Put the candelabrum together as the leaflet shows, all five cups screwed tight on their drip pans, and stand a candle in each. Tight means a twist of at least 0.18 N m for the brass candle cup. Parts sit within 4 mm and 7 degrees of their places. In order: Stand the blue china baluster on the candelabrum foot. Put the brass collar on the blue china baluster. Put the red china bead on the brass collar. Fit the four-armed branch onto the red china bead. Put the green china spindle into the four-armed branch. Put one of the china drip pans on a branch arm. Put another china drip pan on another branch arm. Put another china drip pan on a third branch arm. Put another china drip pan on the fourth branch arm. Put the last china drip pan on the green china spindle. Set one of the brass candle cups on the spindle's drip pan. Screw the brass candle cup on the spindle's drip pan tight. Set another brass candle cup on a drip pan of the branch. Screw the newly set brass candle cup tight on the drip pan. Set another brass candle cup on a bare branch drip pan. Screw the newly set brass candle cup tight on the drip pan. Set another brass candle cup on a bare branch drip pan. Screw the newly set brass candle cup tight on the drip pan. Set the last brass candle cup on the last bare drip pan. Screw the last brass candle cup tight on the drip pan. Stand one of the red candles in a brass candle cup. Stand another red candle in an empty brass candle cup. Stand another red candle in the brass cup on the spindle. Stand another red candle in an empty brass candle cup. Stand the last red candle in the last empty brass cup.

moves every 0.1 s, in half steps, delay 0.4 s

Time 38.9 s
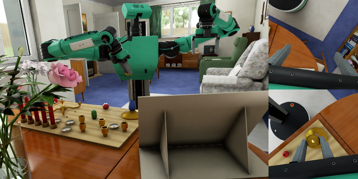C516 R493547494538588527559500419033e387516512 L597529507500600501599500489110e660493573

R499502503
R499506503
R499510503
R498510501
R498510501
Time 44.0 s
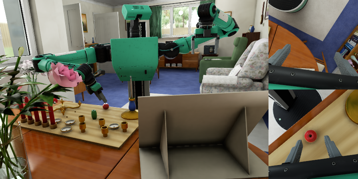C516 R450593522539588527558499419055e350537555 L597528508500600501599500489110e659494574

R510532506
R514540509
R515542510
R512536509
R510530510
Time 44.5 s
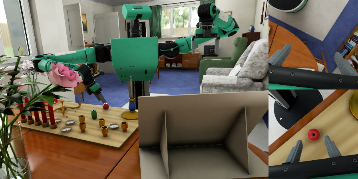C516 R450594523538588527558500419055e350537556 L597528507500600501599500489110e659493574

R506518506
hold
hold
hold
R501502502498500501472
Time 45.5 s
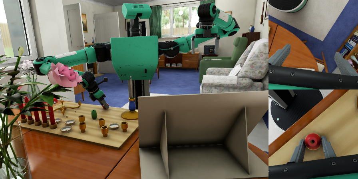C516 R453604525538588527558500418039e351541554 L597529508500600501599500489110e660493573

R520446482500504500500
R533432469500506500500
R543426458500508500500
R548422454500510500500e529466441
R550422453500512500500e532462442
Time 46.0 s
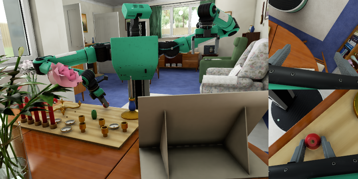C516 R454600524539588527557500418038e352540553 L597529507500600501599500489110e660493573

R549422456500512500500e537458442
R547422456499510498500
R547422456499510498500
R548418454499510498500
R549422456500510500500
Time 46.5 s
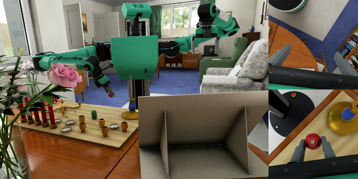C516 R465582514540589524551500414038e358533540 L597529507500600501599500489110e660493573

R547424456500510500500
R545426457499510498500
R538434461499510498500
R529448470500508500500
R520468482
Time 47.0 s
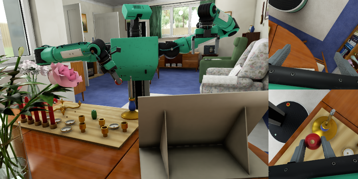C516 R479559500542589520542501409038e369523526 L597529507500600501599500489110e659493574

R508486493
hold
hold
hold
R516504509497502499500
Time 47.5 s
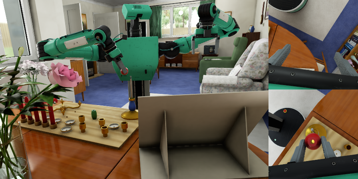C516 R488545492543589517536501407038e379515518 L597529507500600501599500489110e659493574

R533508519
R538510520
R531512515499500498500
R516508509
R503504505
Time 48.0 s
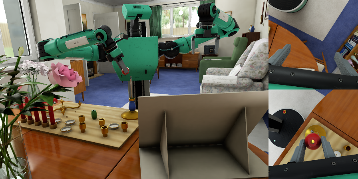C516 R490545493544589516535500406038e380515517 L597529507500600501599500489110e659493574

hold
hold
R499502503
R499506503
R498510501
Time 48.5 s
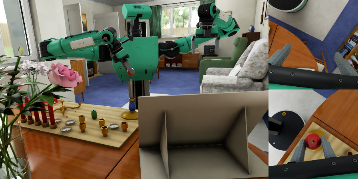C516 R495547495544588516535499406038e383515515 L597529507500600501599500489110e659493574

R498510501
R498510501
R497510504
R497510504
hold
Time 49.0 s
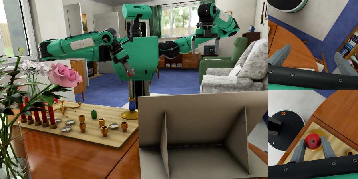C516 R495548495544588516535499406038e383516515 L597529507500600501599500489110e659493574

R498504501
hold
hold
R499520503502500499500
R497542504
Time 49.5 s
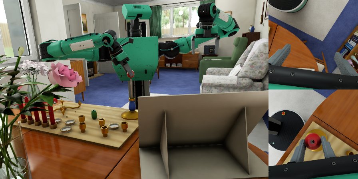C516 R495550495544588516535499406038e383517515 L597529507500600501599500489110e659493574

R497562504
R499570503
R499574503e502528499
R499572503e499528498
R497568504e498526501
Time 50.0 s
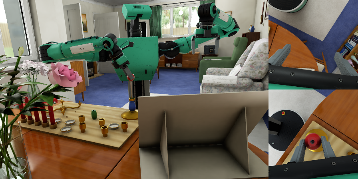C516 R495556495544588516535500406038e383519515 L597529507500600501599500489110e659493574

R497558504500500500500e500522500
R499546503
R499524503
R497510504
hold
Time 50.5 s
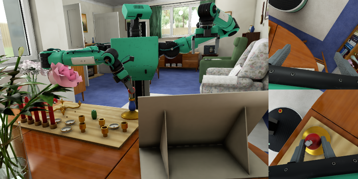C516 R495574495544588516535500406038e382528515 L597529507500600501599500489110e659493574

hold
hold
R499502503501498502517
hold
R499500503500500500500
hold
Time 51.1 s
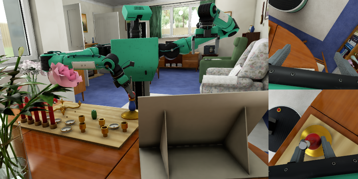C516 R495579495544588516535500406038e382531515 L597529507500600501599500489110e659494574

hold
R498502501
hold
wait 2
R477490494500500500495e486486512
R453480489e468480524
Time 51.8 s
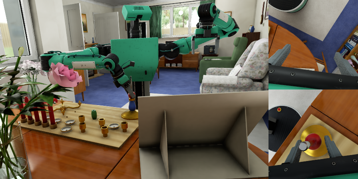C516 R495579496544588517535500406055e382531515 L597529507500600501599500489110e659494574

R427482492500494500500
R411492503500488500500
R401500515500484500500
R401514526500480500500
R403520532500478500500
R402520533500478500500e446498568
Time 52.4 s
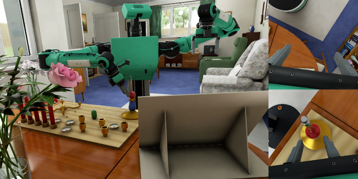C516 R487576494544588518537500407050e376529519 L597529508500600501599501489110e660493574

R402520533501478502500
R403518532501478502500
R403520532501478502500
R403520530500478500500
R402520533500478500500
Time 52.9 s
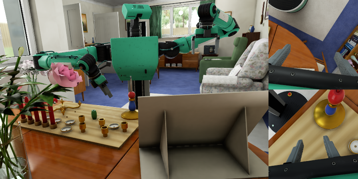C516 R461579499541588524552500415050e360531537 L597529507500600501599500489110e659493574

R403520532501480502500
R403520532501480502500
R403520530500478500500
R403518530500478500500e480490561
R403518530501478502500e483488557
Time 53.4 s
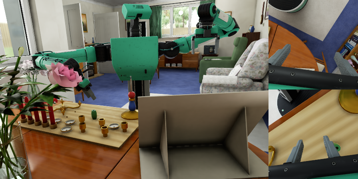C516 R435583507535588532568500427050e350532555 L597529507500600501599500489110e659493574

R403520532501478502500e487492552
R404520529501478502500e487492552
R404520529501478502500
R409518529499480503500
R427514526500484500500
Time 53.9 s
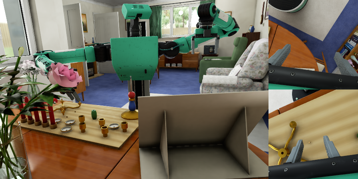C516 R412587514529588538580499440050e344531572 L597528508500600501599500489110e659493574

R448510517500488500500
R473506508
hold
hold
R501502502
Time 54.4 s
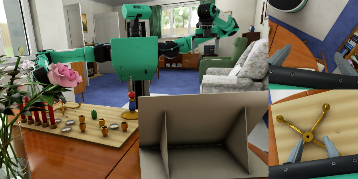C516 R386592522521588543590500457050e342530585 L597528508500600501599500489110e659493574

hold
hold
hold
R503502501
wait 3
R504516507498498501500
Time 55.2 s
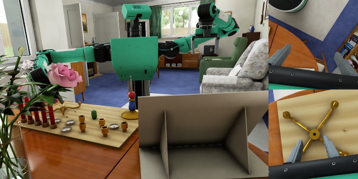C516 R382593523519588543591500459050e341530586 L597528508500600501599500489110e659493574

R508530511
R511540517500498500500
R510540518500498500500
R509538516
R505530513
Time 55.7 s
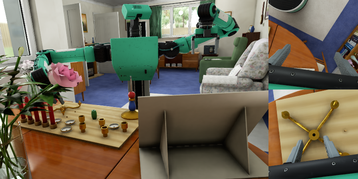C516 R383594523519588543591500460050e341530586 L597528508500600501599500489110e659493574

R502518508
hold
R501502502
hold
R501502502500500500469
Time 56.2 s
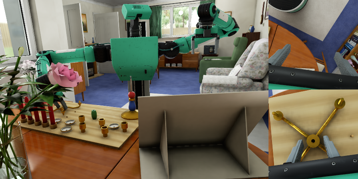C516 R385604527518588543592500461050e341532587 L597528508500600501599500489110e659493574

hold
hold
hold
R500498500
R500484500
R506464499
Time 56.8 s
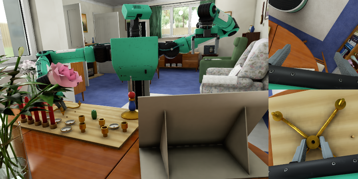C516 R385604527518588543592500461032e341532587 L597528508500600501599500489110e659493574

R529452491
R554448482
R570450474500500500500
R574450473
R574452473e508492443
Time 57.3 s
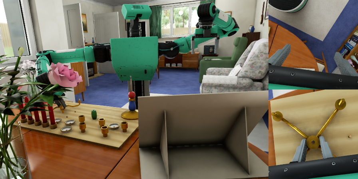C516 R386600527518588543592500461032e341531588 L596528507500600501599500489110e659493574

R574452473e511490440
R574452473e515492435
R575452475e519492430
R574452476e520486432
R574452476
